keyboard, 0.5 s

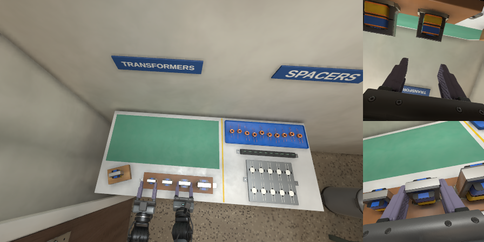R 15 875 -22, 7 50 86, 100 0 -8, 58. L -162 824 -18, 7 20 98, -100 0 7, 58. Base. Head 0 69. Camera 1733, 0 93 36, 100 0 0

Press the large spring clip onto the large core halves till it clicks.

R> r4 s1 x10 L> a2 r69 s34
